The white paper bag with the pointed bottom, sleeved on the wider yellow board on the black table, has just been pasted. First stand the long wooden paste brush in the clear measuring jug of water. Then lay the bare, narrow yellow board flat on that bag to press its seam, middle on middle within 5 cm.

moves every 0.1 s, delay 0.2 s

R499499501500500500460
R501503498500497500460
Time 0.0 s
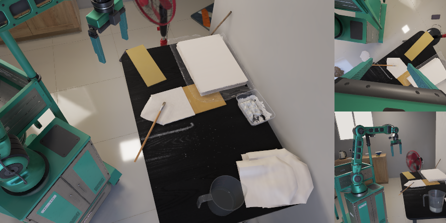C557 R453666425500600500549500587128e381587353

R504509492500492500460
R507516486500487500500
R509521483500484500460
R510523481500482500460
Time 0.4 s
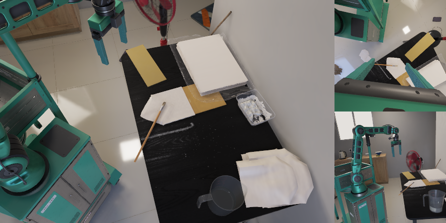C557 R454668423499600500542500591098e381587352

R510524479500480499460
R510524479500480499460
R510524479499480499484
R512526479499480500500
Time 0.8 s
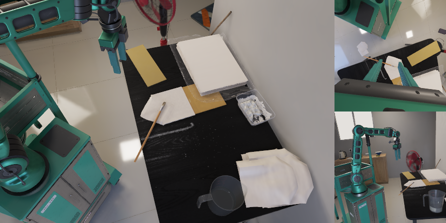C557 R458678414500600501517499598048e380587350

R510525479500480500500
R511525478500480500500
R510523479500480499500
R511525479499480499500
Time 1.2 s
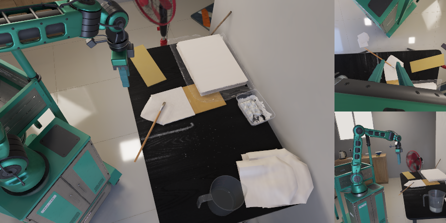C557 R463689405499600500489500599042e382587349

R509525479500481500500
R510526480500481500500
R510527479500480500500
R510528480499479499500
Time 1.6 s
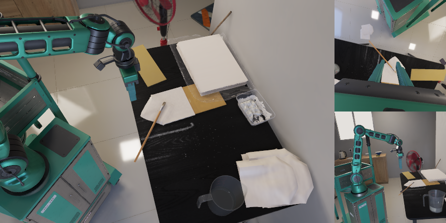C557 R468699396499600500462499592042e384587349

R509528481499480499500
R509529482500480499500
R509532482500480500500
R509533482500480500500
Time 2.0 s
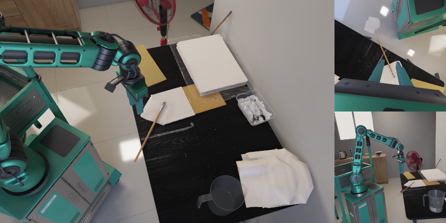C557 R472711388500600500437500577042e388589350

R507535484500480500500
R506536487500481499500e530512513
R505537489500483499500
R503534494499486499500
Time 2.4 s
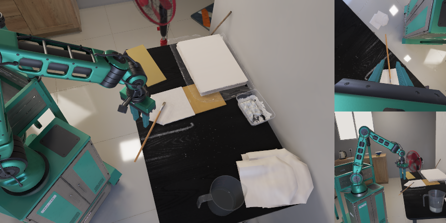C557 R476725381499600500417499556042e396591352

R502530495499489500500
R500520499500493500500
hold
R499500501500499499500
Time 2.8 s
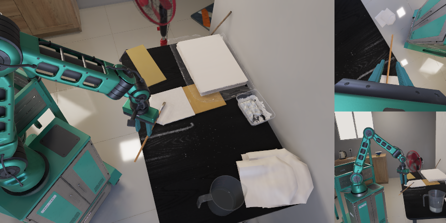C557 R477739378499600499408500539042e404595357

hold
hold
R499506501
R499516501
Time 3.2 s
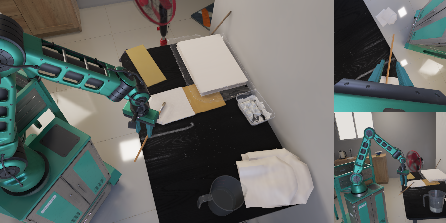C557 R478740378500600500407500538042e406595358

R500526501
R500530501
R500530500
R500525500
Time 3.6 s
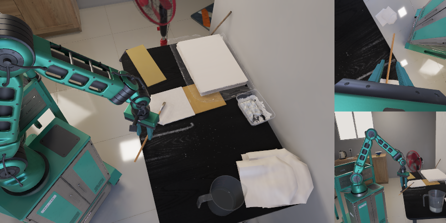C557 R478748378500600500408500538042e409598360

R500518500
R499513501
R499507500
hold
